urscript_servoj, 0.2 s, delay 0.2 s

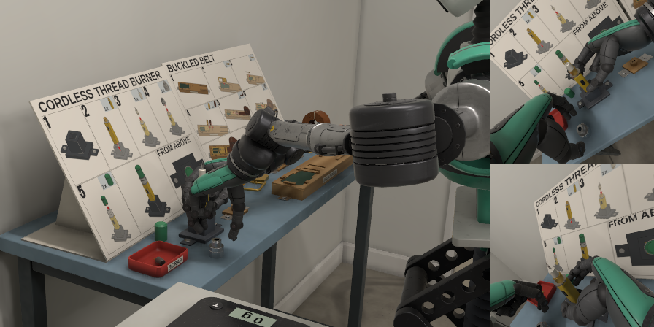R joints 55 28 -69 102 -158 30 -72, 522 133 67, 2 90 -44, 100 -3 -1, 37, tips 15 21 124, 24 73 125, 6 73 125, -10 40 66, -22 39 60. L joints 112 74 -117 129 54 -53 57, 465 215 53, 0 0 -100, -98 19 0, 48, tips 15 -15 124, 23 -78 125, 6 -78 125, -10 -40 66, -21 -40 59. Torso joints 239. Camera 92 1262 530, 28 -91 -31, -95 -31 3
servoj([0.9524, 0.4876, -1.2055, 1.7729, -2.7572, 0.5286, -1.2632]) # right
rq_move(156) # right
set_thumb([0.015, 0.021, 0.124]) # right
set_index([0.024, 0.073, 0.125]) # right
set_middle([0.006, 0.073, 0.125]) # right
set_ring([-0.010, 0.040, 0.066]) # right
set_little([-0.022, 0.039, 0.060]) # right
servoj([1.9562, 1.2851, -2.0362, 2.2432, 0.9469, -0.9263, 0.9970]) # left
rq_move(128) # left
set_thumb([0.015, -0.015, 0.124]) # left
set_index([0.023, -0.078, 0.125]) # left
set_middle([0.006, -0.078, 0.125]) # left
set_ring([-0.010, -0.040, 0.066]) # left
set_little([-0.021, -0.040, 0.059]) # left
set_torso([0.239])

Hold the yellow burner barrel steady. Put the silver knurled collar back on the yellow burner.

servoj([0.9499, 0.4874, -1.2055, 1.7735, -2.7597, 0.5290, -1.2628]) # right
rq_move(247) # right
set_thumb([0.015, 0.033, 0.124]) # right
set_index([0.024, 0.063, 0.125]) # right
set_middle([0.006, 0.060, 0.125]) # right
set_little([-0.021, 0.039, 0.059]) # right
servoj([1.9235, 1.2582, -2.0935, 2.2248, 0.8551, -0.8755, 1.0636]) # left
rq_move(206) # left
set_thumb([0.015, -0.031, 0.123]) # left
set_index([0.023, -0.064, 0.125]) # left
set_middle([0.006, -0.065, 0.125]) # left
set_little([-0.022, -0.040, 0.059]) # left
